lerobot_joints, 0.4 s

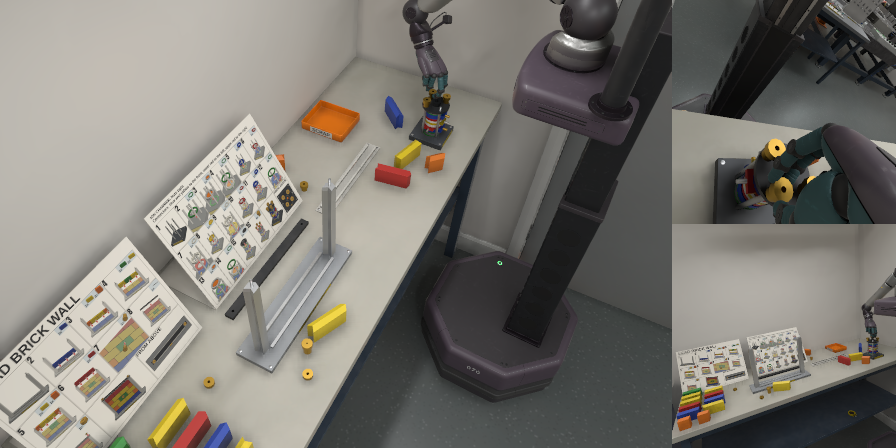R joints 46 85 42 77 140 -74 35, 432 -128 151, 0 0 -100, -86 51 0, 15, tips 8 33 123, 26 58 124, 6 67 126, -10 43 56, -22 42 51. Torso joints 979. Base. Camera -60 1315 1258, 33 -56 -76, -86 -51 0
{"j1.pos": 46.5, "j2.pos": 85.1, "j3.pos": 41.9, "j4.pos": 76.6, "j5.pos": 139.5, "j6.pos": -73.6, "j7.pos": 34.9, "grip.pos": 16, "thumb_x.pos": 7.5, "thumb_y.pos": 32.5, "thumb_z.pos": 122.9, "index_x.pos": 25.7, "index_y.pos": 58.1, "index_z.pos": 124.2, "middle_x.pos": 5.8, "middle_y.pos": 67.2, "middle_z.pos": 125.7, "ring_x.pos": -10.1, "ring_y.pos": 43.0, "ring_z.pos": 55.9, "little_x.pos": -22.0, "little_y.pos": 41.8, "little_z.pos": 51.0, "t1.pos": 978.6, "forward.pos": 0.0, "left.pos": 0.0, "turn_left.pos": 0.0}

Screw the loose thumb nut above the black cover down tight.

{"j1.pos": 46.5, "j2.pos": 85.0, "j3.pos": 42.1, "j4.pos": 76.7, "j5.pos": 139.7, "j6.pos": -73.4, "j7.pos": 35.1, "grip.pos": 34, "thumb_x.pos": 14.3, "thumb_y.pos": 23.8, "thumb_z.pos": 124.0, "index_x.pos": 23.9, "index_y.pos": 72.4, "index_z.pos": 125.5, "middle_x.pos": 6.6, "middle_y.pos": 70.1, "middle_z.pos": 125.6, "ring_x.pos": -10.1, "ring_y.pos": 41.2, "ring_z.pos": 60.8, "little_x.pos": -21.4, "little_y.pos": 40.0, "little_z.pos": 55.8, "t1.pos": 978.6, "forward.pos": 0.1, "left.pos": 0.0, "turn_left.pos": 0.0}
